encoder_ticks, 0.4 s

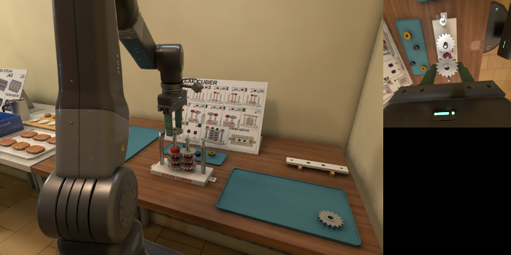R joints -18 22 99 0 60 -72, 458 60 165, 0 0 -100, -100 -1 0, 54. Torso joints 414. Base. Camera -153 -271 443, 85 37 -37, 40 -92 -1
1844,2293,3171,2047,2729,1224,54,414,0,0,2048

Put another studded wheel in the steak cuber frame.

1843,2303,3178,2047,2713,1225,43,414,0,0,2048
